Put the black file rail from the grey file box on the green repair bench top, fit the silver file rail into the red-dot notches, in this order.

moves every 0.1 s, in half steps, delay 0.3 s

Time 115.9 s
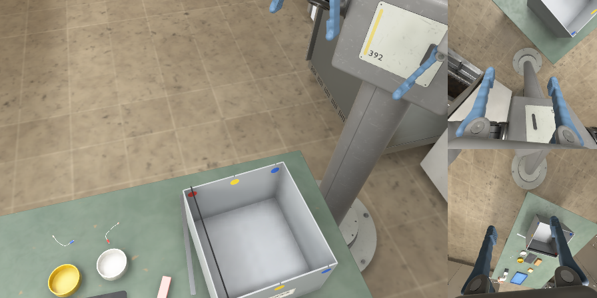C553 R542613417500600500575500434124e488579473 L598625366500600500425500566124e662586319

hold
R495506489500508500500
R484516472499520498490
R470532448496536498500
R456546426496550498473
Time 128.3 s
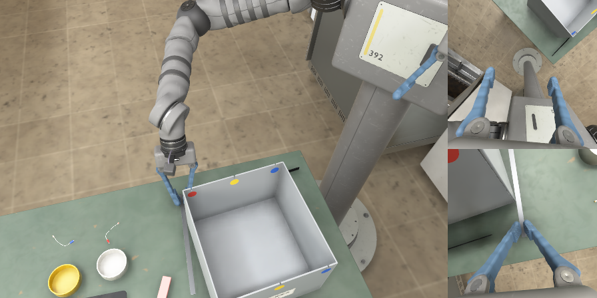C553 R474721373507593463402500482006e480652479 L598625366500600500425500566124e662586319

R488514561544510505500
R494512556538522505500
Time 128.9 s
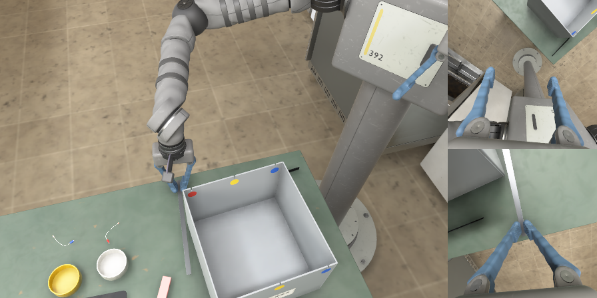C553 R471722385501600494401500487006e479645471 L598625366500600500425500566124e662586319

R554510520502550499500
R557512520502546499500
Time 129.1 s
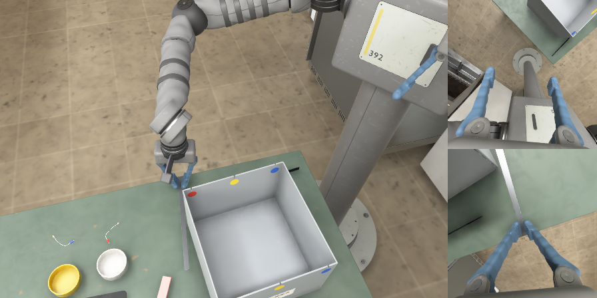C553 R473722387500600499400500498007e479645471 L598625366500600500425500566124e662586319

R553512518502540499500
R543512515500532497500
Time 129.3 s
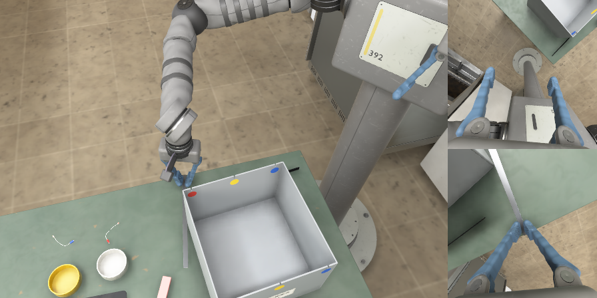C553 R476722389499600499401499512006e479646472 L598625366500600500425500566124e662586319

R530510510500520497505
R519510509502512499500
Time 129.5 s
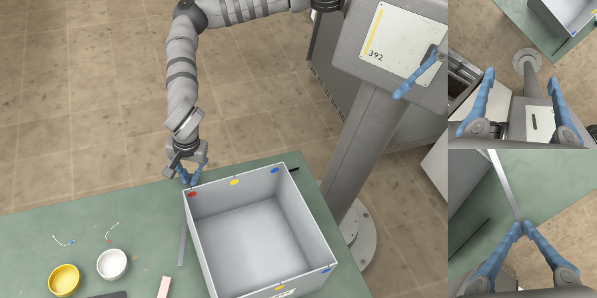C553 R479722390499600500402499522006e479646473 L598625366500600500425500566124e662586319

hold
hold
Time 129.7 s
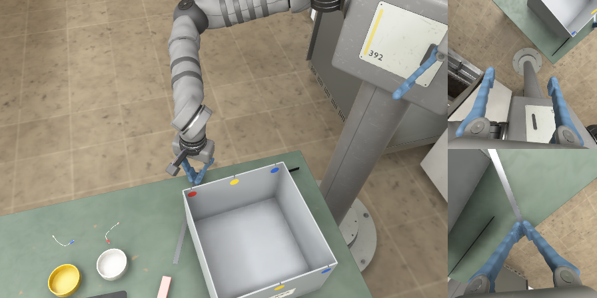C553 R484722391499600499406499534000e479647474 L598625366500600500425500566124e662586319

R501514504502500499497
hold
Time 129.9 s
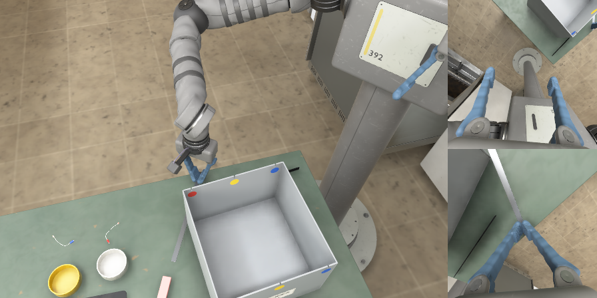C553 R485722392499600499407500538000e479648475 L598625366500600500425500566124e662586319

hold
hold
